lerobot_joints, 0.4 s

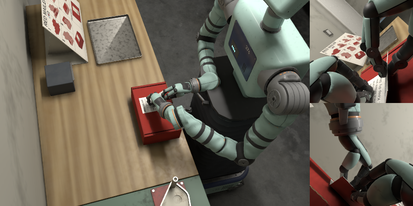R joints 7 18 -70 119 -48 -90 102, 333 -20 103, 77 1 -64, 64 1 77, 0, tips 13 37 104, 18 45 105, 4 45 105. L joints 13 12 -26 113 66 -71 -11, 390 -15 92, 18 -38 -91, -38 82 -42, 0, tips 12 -35 103, 19 -41 105, 3 -40 105. Torso joints 324. Base. Camera 612 659 1216, -18 -50 -85, -97 24 6
{"right_j1.pos": 6.5, "right_j2.pos": 18.5, "right_j3.pos": -70.1, "right_j4.pos": 118.8, "right_j5.pos": -47.8, "right_j6.pos": -89.6, "right_j7.pos": 102.5, "right_grip.pos": 0, "right_thumb_x.pos": 13.0, "right_thumb_y.pos": 36.9, "right_thumb_z.pos": 103.9, "right_index_x.pos": 18.2, "right_index_y.pos": 44.7, "right_index_z.pos": 104.8, "right_middle_x.pos": 3.7, "right_middle_y.pos": 44.7, "right_middle_z.pos": 104.8, "left_j1.pos": 12.9, "left_j2.pos": 12.2, "left_j3.pos": -25.9, "left_j4.pos": 113.0, "left_j5.pos": 66.4, "left_j6.pos": -70.9, "left_j7.pos": -11.2, "left_grip.pos": 0, "left_thumb_x.pos": 11.7, "left_thumb_y.pos": -34.9, "left_thumb_z.pos": 102.6, "left_index_x.pos": 18.6, "left_index_y.pos": -40.7, "left_index_z.pos": 105.0, "left_middle_x.pos": 3.2, "left_middle_y.pos": -40.3, "left_middle_z.pos": 104.6, "t1.pos": 324.0, "forward.pos": 0.0, "left.pos": 0.0, "turn_left.pos": 0.0}

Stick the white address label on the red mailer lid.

{"right_j1.pos": 6.5, "right_j2.pos": 18.5, "right_j3.pos": -70.2, "right_j4.pos": 118.9, "right_j5.pos": -47.8, "right_j6.pos": -89.6, "right_j7.pos": 102.4, "right_grip.pos": 0, "right_thumb_x.pos": 14.8, "right_thumb_y.pos": 54.1, "right_thumb_z.pos": 95.8, "right_index_x.pos": 16.8, "right_index_y.pos": 33.1, "right_index_z.pos": 99.4, "right_middle_x.pos": 3.6, "right_middle_y.pos": 38.3, "right_middle_z.pos": 102.0, "left_j1.pos": 12.7, "left_j2.pos": 13.0, "left_j3.pos": -26.8, "left_j4.pos": 111.9, "left_j5.pos": 66.1, "left_j6.pos": -68.8, "left_j7.pos": -12.3, "left_grip.pos": 1, "left_thumb_x.pos": 16.8, "left_thumb_y.pos": -64.3, "left_thumb_z.pos": 85.7, "left_index_x.pos": 16.1, "left_index_y.pos": -20.9, "left_index_z.pos": 93.1, "left_middle_x.pos": 4.3, "left_middle_y.pos": -29.8, "left_middle_z.pos": 97.9, "t1.pos": 323.9, "forward.pos": -0.1, "left.pos": 0.0, "turn_left.pos": 0.0}
